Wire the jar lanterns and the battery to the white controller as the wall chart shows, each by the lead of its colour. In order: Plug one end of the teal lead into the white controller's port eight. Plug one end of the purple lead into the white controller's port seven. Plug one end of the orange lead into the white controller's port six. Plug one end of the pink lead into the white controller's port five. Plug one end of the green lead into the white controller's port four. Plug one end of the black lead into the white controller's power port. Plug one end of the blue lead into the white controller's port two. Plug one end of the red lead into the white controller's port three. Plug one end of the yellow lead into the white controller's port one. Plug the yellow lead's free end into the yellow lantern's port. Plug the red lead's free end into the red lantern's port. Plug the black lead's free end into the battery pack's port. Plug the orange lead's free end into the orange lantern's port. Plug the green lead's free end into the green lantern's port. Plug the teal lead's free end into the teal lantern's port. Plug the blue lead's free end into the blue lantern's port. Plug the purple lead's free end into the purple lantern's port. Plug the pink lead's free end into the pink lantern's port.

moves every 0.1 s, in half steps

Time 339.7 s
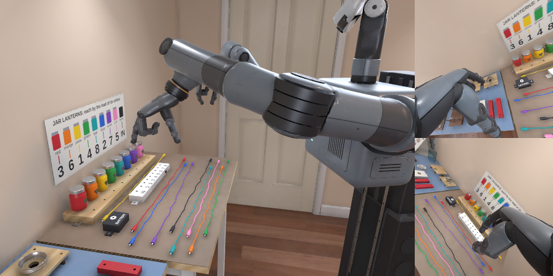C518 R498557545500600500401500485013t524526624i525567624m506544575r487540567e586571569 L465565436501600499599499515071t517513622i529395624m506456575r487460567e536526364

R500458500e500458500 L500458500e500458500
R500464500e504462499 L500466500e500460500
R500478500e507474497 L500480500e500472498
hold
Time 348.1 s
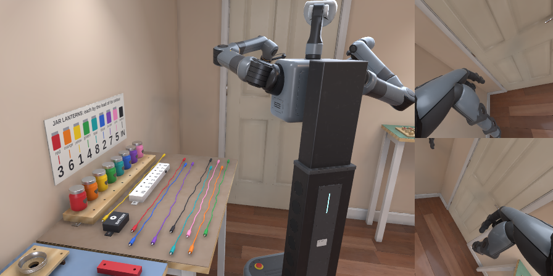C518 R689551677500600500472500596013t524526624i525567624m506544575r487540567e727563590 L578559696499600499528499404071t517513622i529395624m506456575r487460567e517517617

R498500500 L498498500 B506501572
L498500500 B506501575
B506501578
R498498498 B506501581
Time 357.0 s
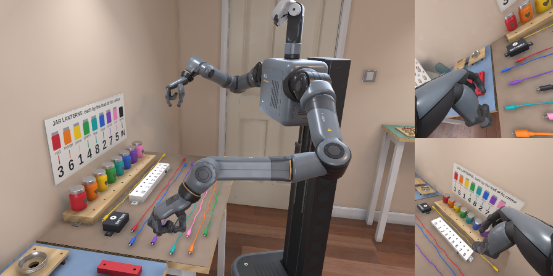C518 R459573589499595470401495489013t524526624i525567624m506544575r487540567e542560672 L473635428500600500598500519012t517474608i526435609m506456575r487460567e586579439

R477538408484504502500 L500520500t500496500i500501500
R479540406484504502500 L500516500t500501499i499506498m500500499r500500499
R481540404484502502500 L500516500t500503500i500501500m500501500r500500499
R485540403484502502500 L500514500t500498500m500501500r500501500
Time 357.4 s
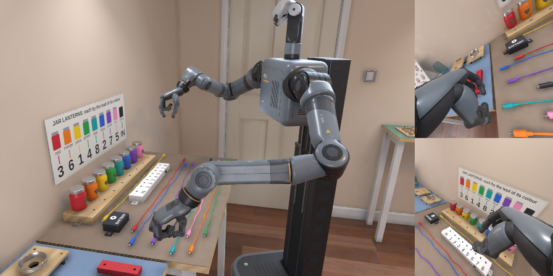C518 R455581568498591459401494492013t524526624i525567624m506544575r487540567e531568662 L473639428500600500598500519009t517473608i525439608m506457575r487460566e586581440

R489540404484504502500 L500512500t501495498i500504498m500500499r500500499
R493540404486504500500 L500508500t501487495i499511494m500500497r500500497
R498540403486504500500 L500506500t499500500i500499500m500499500r500499500
R502540403484504502500 Lt499502502i500495503r500500501
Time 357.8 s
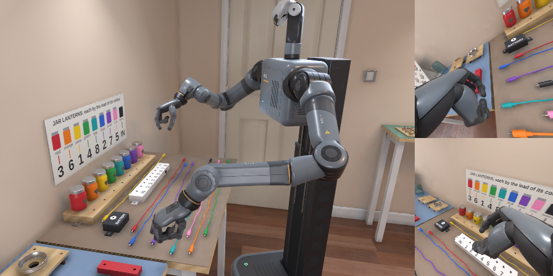C518 R454589547497586450400494495013t524526624i525567624m506544575r487540567e524579649 L473641428500600500598500519000t518466606i525444606m506456573r487459565e586581440

R508540404484502502500e491544436 L500502500
R513538405486502502500e495540437 Lt500502501m500500501
R517536406486504502500e501542434 L502500500i500499500
R523536406484504502500e508542432
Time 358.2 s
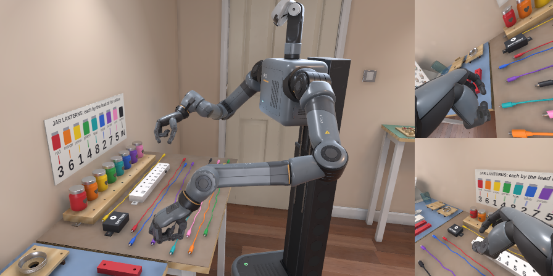C518 R456597526496580441400493498013t524526624i525567624m506544575r487540567e523589634 L473641428500600500598500519006t517470608i525438609m506456575r487460566e586581440

R529536407484504500500e514540433
R535534412486502500500e519536436
R536528418486502502500e522532443
R534524434488502500500e521526452
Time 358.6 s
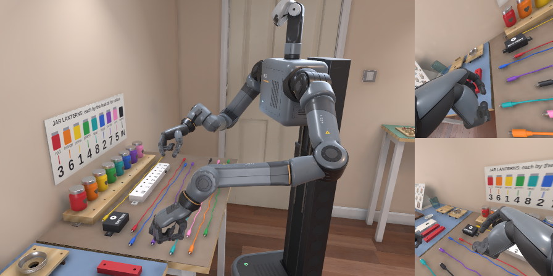C518 R464604507494574433400493500013t524526624i525567624m506544575r487540567e527596621 L473641428500600500598500519006t517470607i525438609m506456575r487460566e586581440

R532520448490502501500e519520462
R523514463494502501500
R516508474496502499500
R508504487
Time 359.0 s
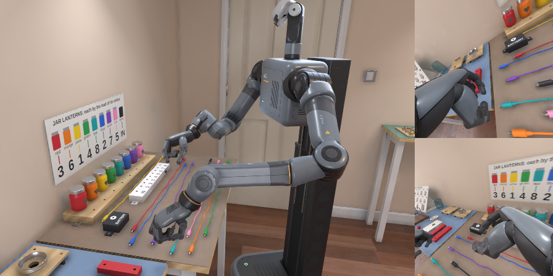C518 R468607500494571430400493502013t524526624i525567624m506544575r487540567e530599614 L473641428500600500598500519006t517470607i525438609m506456575r487460566e586582440

R505502497498500500500
hold
R500500502
hold
hold
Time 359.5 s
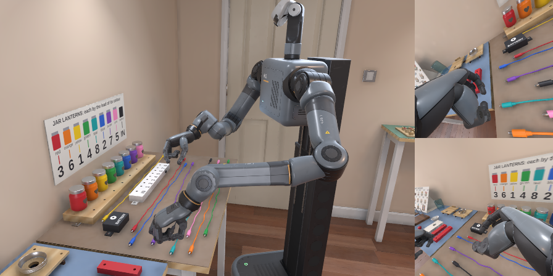C518 R468607500494570429400493502013t524526624i525567624m506544575r487540567e530600614 L473641428500600500598500519006t517470607i525438609m506456575r487460566e586582440

L503518510
L507536523
L510544528
L509540525
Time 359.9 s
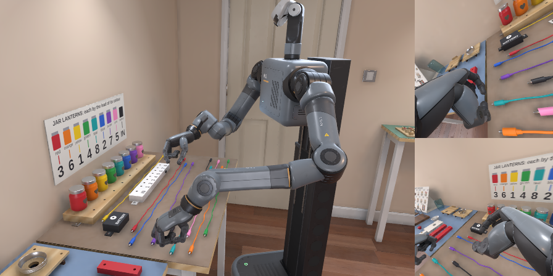C518 R468607500494570429400493502013t524526624i525567624m506544575r487540567e530600614 L474647431500600500598500519006t517470607i525438609m506456575r487460566e586585443

L506536517
L503530508
L500522502
L500514500
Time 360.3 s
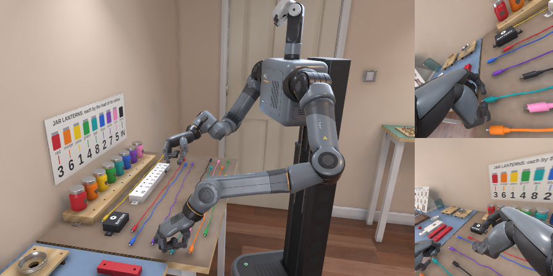C518 R468607500494570429400493502013t524526624i525567624m506544575r487540567e530600614 L475653434500600500598500519006t517470607i525438609m506456575r487460566e586587445

L500508500
hold
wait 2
L500500500
L500502500
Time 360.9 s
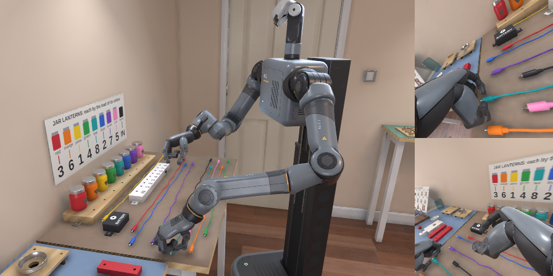C518 R468607500494570429400493502013t524526624i525567624m506544575r487540567e530600614 L475655434500600500598500519006t517470607i525438609m506456575r487460566e586588446

L500504500
L500504500
L500504500
L500504500
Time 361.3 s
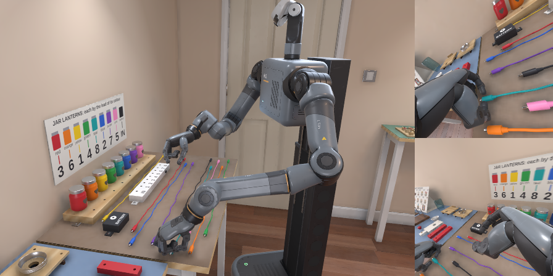C518 R468607500494570429400493502013t524526624i525567624m506544575r487540567e530600614 L475656434500600500598500519006t517470607i525438609m506456575r487460566e586588446

L500504500
L500504500
L500504500
L500504500
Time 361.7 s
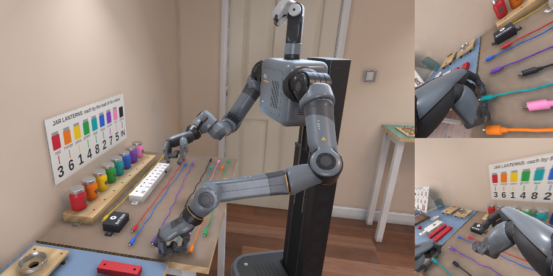C518 R468607500494570429400493502013t524526624i525567624m506544575r487540567e530600614 L475657434500600500598500519006t517470607i525438609m506456575r487460566e586588446

L500504500
L500504500
L500504500
L500504500
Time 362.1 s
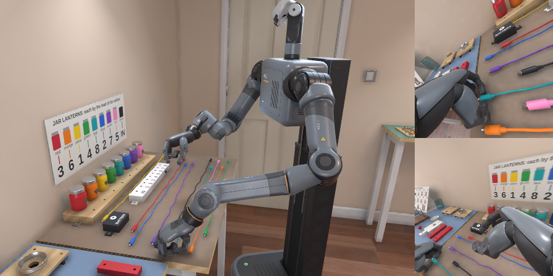C518 R468607500494570429400493502013t524526624i525567624m506544575r487540567e530600614 L475658434500600500598500519006t517470607i525438609m506456575r487460566e586589446

L502506500
L500500500
hold
hold
hold
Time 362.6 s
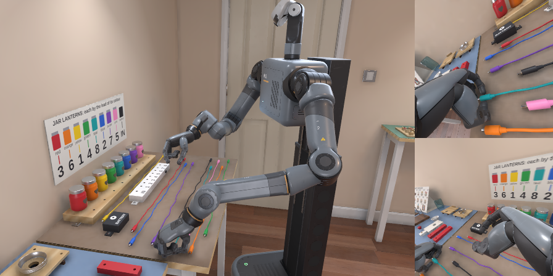C518 R468607500494570429400493502013t524526624i525567624m506544575r487540567e530600614 L475658434500600500598500519006t517469607i525438609m506456575r487460566e585589446

hold
Lt500500501
Lt500497500i500503500
L502502500t500495500i499505500
L502504500
L500504500i499505500
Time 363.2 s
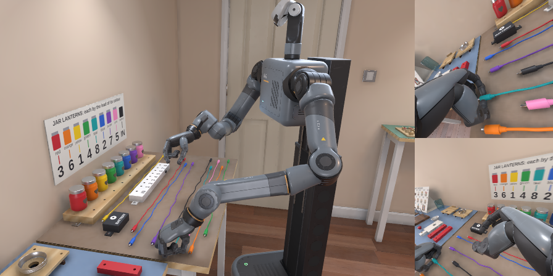C518 R468607500493570429400493502013t524526624i525567624m506544575r487540567e530600614 L475658434500600500598500519000t517466607i525442609m506456575r487460566e586589447

Lt500501500i500501500
Lt501499499i500502498m500500498r500500499
Lt501498498i500503497m500500497r500500497
Li500503498
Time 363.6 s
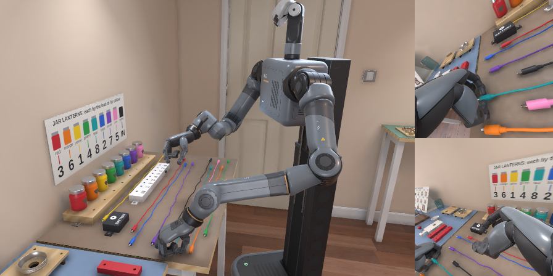C518 R468607500494570429400493502013t524526624i525567624m506544575r487540567e530600614 L475658434500600500598500519000t517466606i525443608m506456573r487460565e585589447

Lt501496499i500504499m500500497r500500497
Lm500500497r500500497
Lm500500497
Lm500500497r500500497
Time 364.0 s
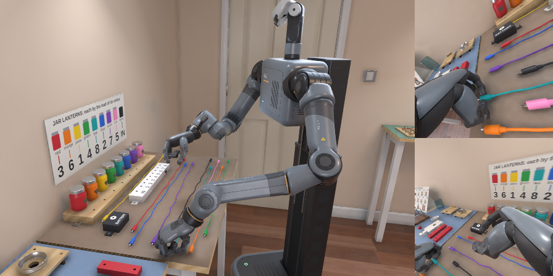C518 R468607500494570429400493502013t524526624i525567624m506544575r487540567e530600614 L475658434500600500598500519000t517466607i525443608m506456569r487460561e586589447

hold
L500498502t501495498i500504498m500500497r500500497
L500482502t501493498i500506497m500500497r500499498
L499460504m500500497r500499498
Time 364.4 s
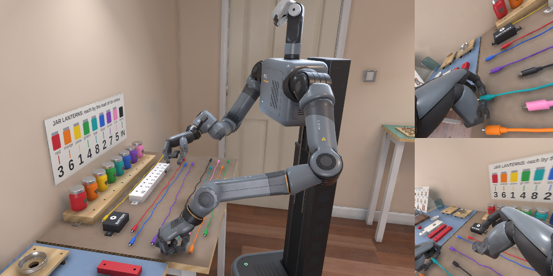C518 R468607500494570429400493502013t524526624i525567624m506544575r487540567e530600614 L475655434500600500598500519000t517465607i525443608m506456566r487459558e586588446

L500436514i499507497m500500497
L498422528t501493497m500499498r500499499
L496418546502498500500
L493424564508498499500t502493497r500499499
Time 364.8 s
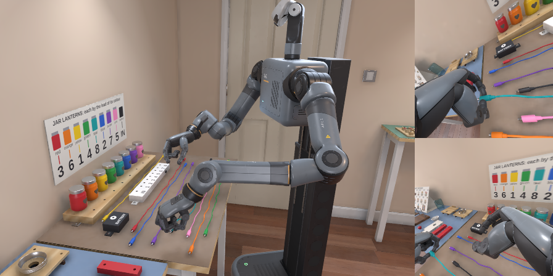C518 R468607500494570429400493502013t524526624i525567624m506544575r487540567e530600614 L474641440499600500598501520000t516465607i525444609m506455564r487458557e588586444

L490438571521494497500
L489452575531492496500
L491466578535490497500
L491474579537490497500
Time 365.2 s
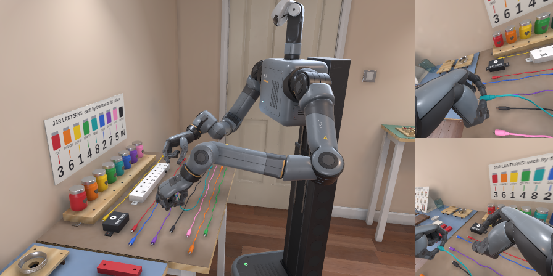C518 R468607500494570429400493502013t524526624i525567624m506544575r487540567e530600614 L472629459500597523596494526000t516465607i525444609m506455563r486458557e586587445

L488480583539490497500
R500502502 L488486585537490497500
R500508512 L490492585537490497500
R501520522 L490496583537490497500
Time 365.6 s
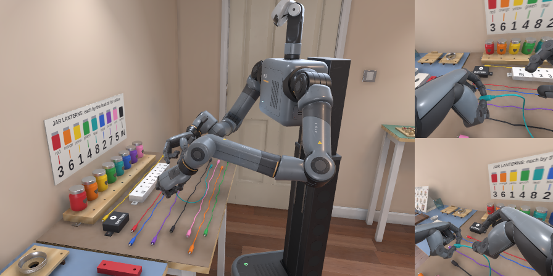C518 R468608501494571429400493502013t524526624i525567624m506544575r487540567e531600615 L469626478500587549594484530000t516465607i525444609m506455563r486458557e583593451

R501532522 L492498582535490497500
R501540520 L491500578533490499500
R500538516 L493502566529492498500
R500532512 L495502548520494499500
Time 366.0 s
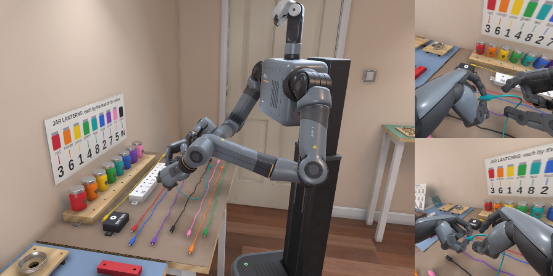C518 R468616505493570429400493502013t524526624i525567624m506544575r487540567e535601619 L467626494497574567591475532000t516465607i525444609m506455563r486458557e581598459

R499518506 L498502530514496500500
R500510502 L499500518508498499500
R500504502 L499500508
hold
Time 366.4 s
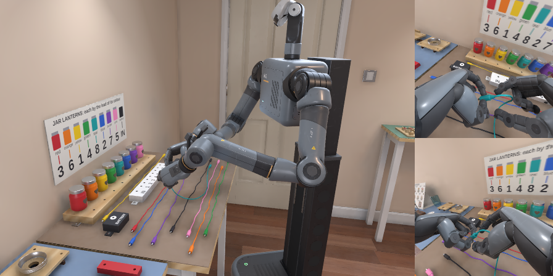C518 R468618506493570429400493502013t524526624i525567624m506544575r487540567e536602619 L467626498496571571591473532000t516465607i525444609m506455563r486458557e581600461

hold
hold
hold
hold
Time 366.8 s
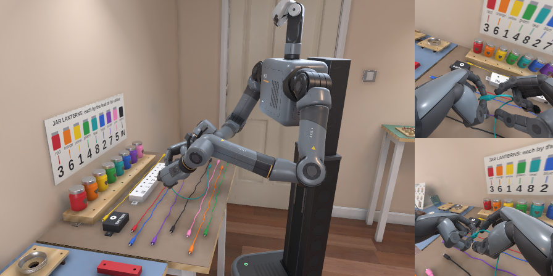C518 R468618506493570429400493502013t524526624i525567624m506544575r487540567e536602619 L467626498496571571591473532000t516465607i525444609m506455563r486458557e581600461

R497502492502500500500
R494504483e486496486
R495506481
R494504485502500500500
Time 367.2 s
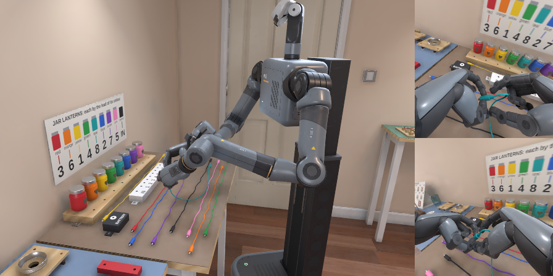C518 R467619503493571430400493502013t524526624i525567624m506544575r487540567e534601617 L467626497496571570591473532000t516465607i525444609m506455563r486458557e581600461

hold
hold
hold
Rt501506500i500497500
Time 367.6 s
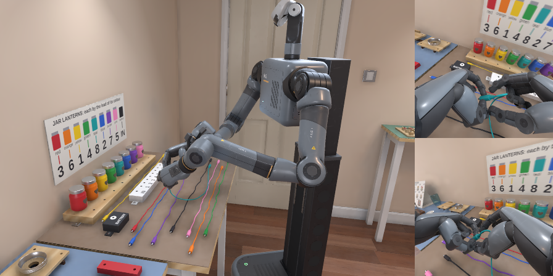C518 R467619503493572431400493502013t523525624i525566624m506544575r487540567e534601616 L467626497496571571591473532000t516465607i525444609m506455563r486458557e581600461

Rt501511498i500494498
Rt501511498
Rt501511497i499494498
Rt501509498i499494498
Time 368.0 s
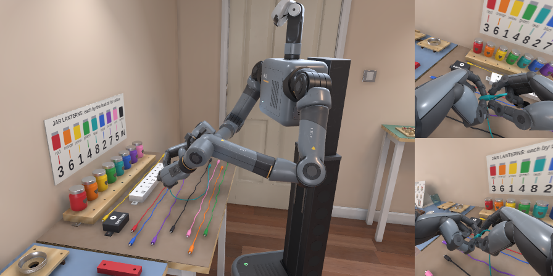C518 R467619503493572430400493502000t524537622i525560623m506544575r487540567e534601616 L467626497496571571591473532000t516465607i525444609m506455563r486458557e581600461

Rt501508498
Rt501507499i499494498
Rt501508498
Rt501508498
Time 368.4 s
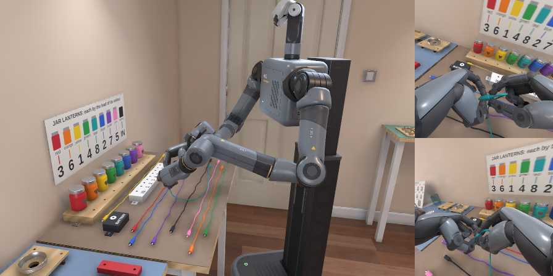C518 R467619503493572430400493502000t524540622i525559622m506544575r487540567e534601616 L467626497496571571591473532000t516465607i525444609m506455563r486458557e581600461

hold
hold
Rt502497500i500503500
Rt503495500
Rt504496499
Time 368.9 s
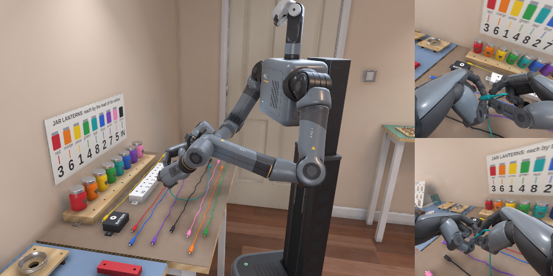C518 R467619503493572430400493502000t525538622i525561622m506544575r487540567e534601616 L467626497496571571591473532000t516465607i525444609m506455563r486458557e581600461

R500500498t503495500i500503500
Rt499497500i500503500
Rt497497501
Rt497497502i500499501
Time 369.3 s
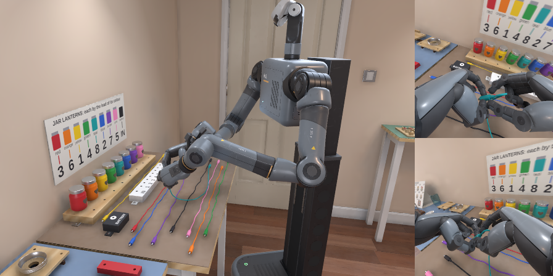C518 R467619502493572430400493502004t526534622i525564622m506544575r487540567e534601616 L467626498496571571591473532000t516465607i525444609m506455563r486458557e581600461

Rt498496501i500497500
Ri500497500
Rt499497501i500498500
Rt499497501i500498500
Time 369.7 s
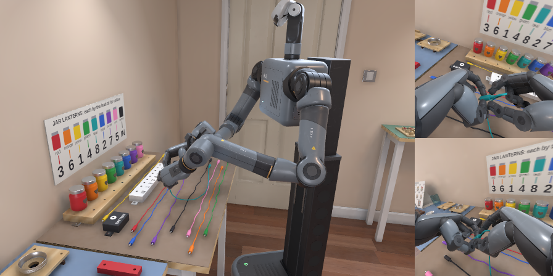C518 R467619502493572430400493502004t525532623i525561623m506544575r487540567e534601616 L467626497496571571591473532000t516465607i525444609m506455563r486458557e581600461

hold
Ri500500501 Lt504493498
hold
R500500498
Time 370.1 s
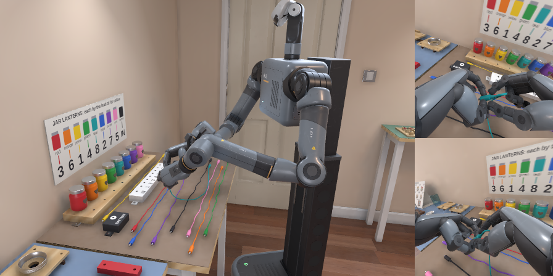C518 R467619502493572430400493502004t525532623i525561624m506544575r487540567e534601616 L467626497496571571591473532000t516465607i525444609m506455563r486458557e581600461

Ri500501501
Ri500502501
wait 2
Rt499503501i500497500
Rt500509498i500494498
